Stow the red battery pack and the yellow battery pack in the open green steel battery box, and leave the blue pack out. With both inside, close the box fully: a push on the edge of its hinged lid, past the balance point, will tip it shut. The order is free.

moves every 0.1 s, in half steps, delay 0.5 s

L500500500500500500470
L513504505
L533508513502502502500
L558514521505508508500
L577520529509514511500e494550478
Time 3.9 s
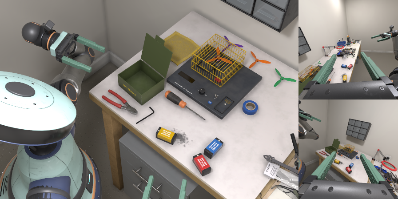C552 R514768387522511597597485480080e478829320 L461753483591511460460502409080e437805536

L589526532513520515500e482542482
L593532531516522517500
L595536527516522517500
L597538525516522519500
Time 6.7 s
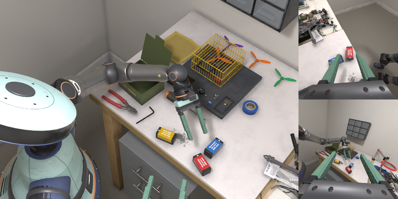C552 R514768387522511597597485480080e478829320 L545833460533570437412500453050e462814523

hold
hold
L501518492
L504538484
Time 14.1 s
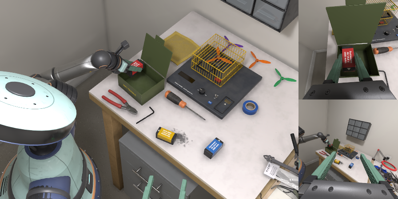C552 R514768387522511597597485480080e478829320 L487836550552570549569499428035e392824515

L511548509
L509544505
L504534502
L500522500
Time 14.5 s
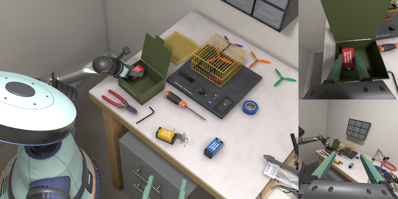C552 R514768387522511597597485480080e478829320 L489848553553570548568500426035e390826512

L498514498
L498514498498500500500
hold
hold
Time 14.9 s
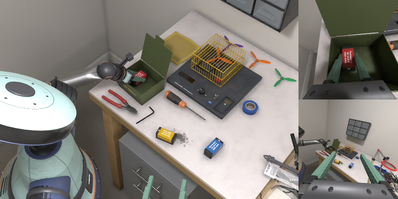C552 R514768387522511597597485480080e478829320 L491857555553569549567500426036e391829509

L498508500500500500510
L498502502500500500507
L500498502
L500492498
L495476494
L491456493
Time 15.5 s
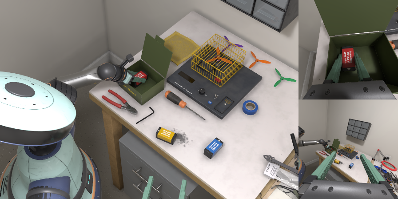C552 R514768387522511597597485480080e478829320 L491857555553570549567500426035e391829510

L487434489e492478517
L484420483500504500500
L489420471498512502500
L498434462497520506500
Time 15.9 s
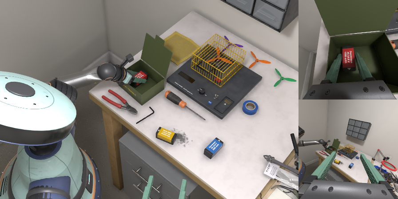C552 R514768387522511597597485480080e478829320 L490857555553570549567501426042e391829510

L507450451495528509500
L513464445493532511500
L518478440493532511500
L522488436495534511500e519472532
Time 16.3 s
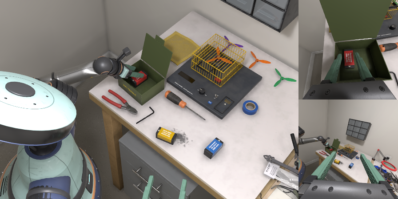C552 R514768387522511597597485480080e478829320 L488844552554569548566500425042e389825512

L522496436495534511500
L524500435495534511500
L526502435497532510500
L526504435499532508500
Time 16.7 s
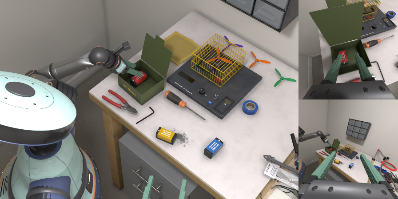C552 R514768387522511597597485480080e478829320 L489833542557574535551501414042e391819518

L524504433499534508500
L522504434499534506500
L522504436499534506500
L524504435498534504500e537460527
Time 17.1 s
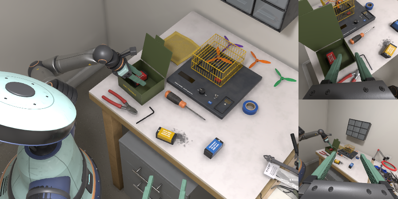C552 R514768387522511597597485480080e478829320 L494831528557580517528501404042e396814525

L524504435500534500500
L522506436500534496500
L522510438497532490500
L525514441495530486500
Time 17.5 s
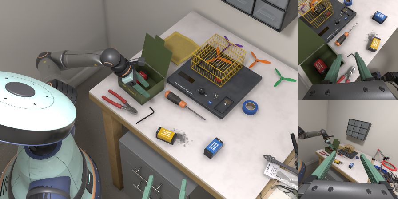C552 R514768387522511597597485480080e478829320 L499832513554584503503501400042e404808531

L525520445492526483500
L524524452492522481500
L519526466492514481500
L514524481493506485500
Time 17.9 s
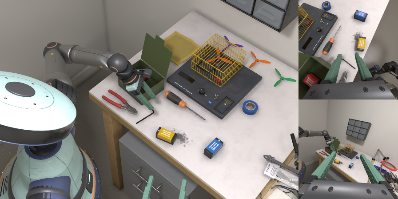C552 R514768387522511597597485480080e478829320 L504834499552584489477501403042e411801536

L507516491495502490500
hold
hold
hold
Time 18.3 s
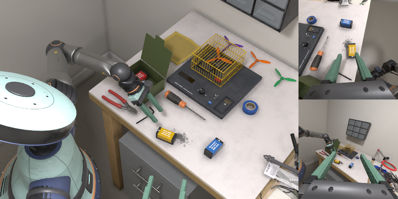C552 R514768387522511597597485480080e478829320 L510838487558577474458500409042e413800537

L500500500
L502502500500500502518e505490506
L508518495e515484509
L513534489e523482512
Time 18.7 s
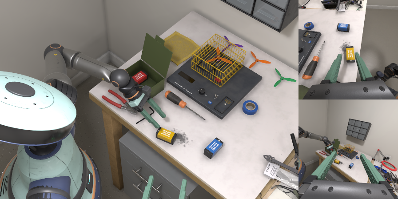C552 R514768387522511597597485480080e478829320 L511841484563571469456501410042e411803535

L519546484
L523552484498502500500
L523552488
L521546490500500500500
L515536491
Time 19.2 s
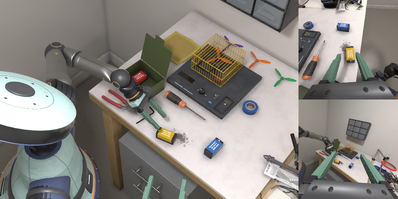C552 R514768387522511597597485480080e478829320 L512843484562572469456500410052e412801536

L509526491
L503514494
hold
hold
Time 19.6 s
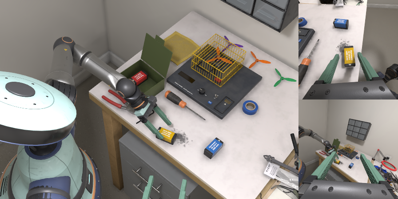C552 R514768387522511597597485480080e478829320 L516853480562572468455499411060e421797539

hold
hold
hold
L498500502
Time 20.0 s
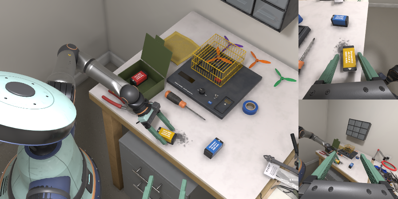C552 R514768387522511597597485480080e478829320 L519859479562572468455499411060e423805537

hold
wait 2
L500500500500500500471
hold
hold
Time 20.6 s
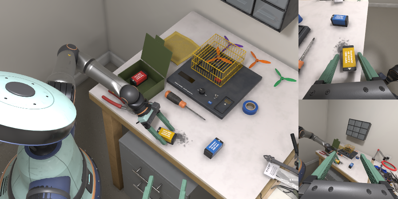C552 R514768387522511597597485480080e478829320 L519859479562572468455499411060e423805537

hold
hold
hold
L500500500500500500492
hold
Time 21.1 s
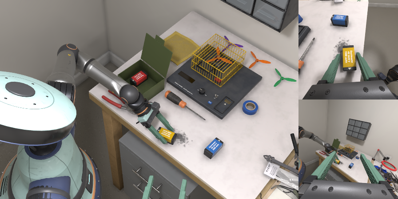C552 R514768387522511597597485480080e478829320 L519859479562572468455499411047e423804537

L498488502502500502500
L496466502505500506500
L494444505505496510500e519452514
L491430511505488512500
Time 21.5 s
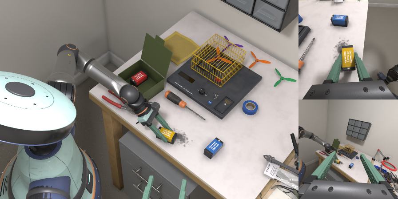C552 R514768387522511597597485480080e478829320 L519859479562571468455499411036e423804537

L490428519505480512500
L489436527503472512500e509464505
L485448534503468512500e502484502
L484460540503468512500e496492502
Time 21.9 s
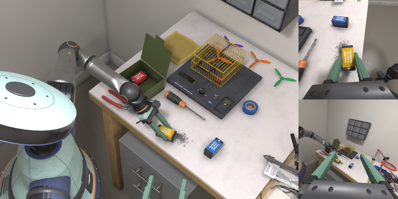C552 R514768387522511597597485480080e478829320 L518854479560574470455500411035e424802538

L482470548503468510500e490508499
L481478552501466508500e485532493
L479488554501466506500
L479494558500466504500
